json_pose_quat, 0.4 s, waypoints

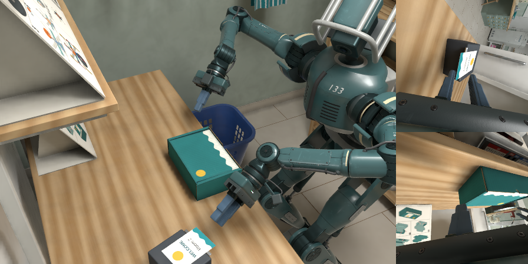R 483 -181 971, 67 40 -62, -55 83 -6, 0. L 628 277 971, 83 25 -50, 49 11 86, 28. Base. Camera 946 902 1840, -30 -71 -64, -92 40 -2
{"right": {"position": [0.483, -0.181, 0.971], "rotation": [0.423, -0.272, 0.858, 0.101], "gripper": 0.000}, "left": {"position": [0.628, 0.277, 0.971], "rotation": [0.291, 0.528, 0.687, 0.406], "gripper": 0.028}, "base": [0.000, 0.000, 0.000]}

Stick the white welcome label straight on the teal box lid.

{"right": {"position": [0.484, -0.181, 0.971], "rotation": [0.423, -0.271, 0.859, 0.101]}, "left": {"position": [0.671, 0.289, 0.943], "rotation": [0.293, 0.527, 0.686, 0.407]}}
